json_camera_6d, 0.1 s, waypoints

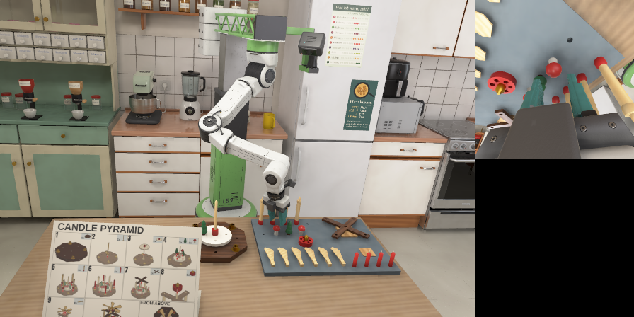R 160 245 1470, 10 83 54, -77 -28 57, 41. Base. Camera 834, 6 -93 -36
{"arm": {"position": [0.160, 0.245, 1.470], "rotation": [-0.628, 0.478, -0.614, -0.771, -0.276, 0.574], "gripper": 0.041}, "base": [0.000, 0.000, 0.000]}

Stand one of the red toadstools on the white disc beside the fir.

{"arm": {"position": [0.159, 0.258, 1.474], "rotation": [-0.628, 0.478, -0.614, -0.771, -0.275, 0.574], "gripper": 0.041}, "base": [0.000, 0.000, 0.001]}
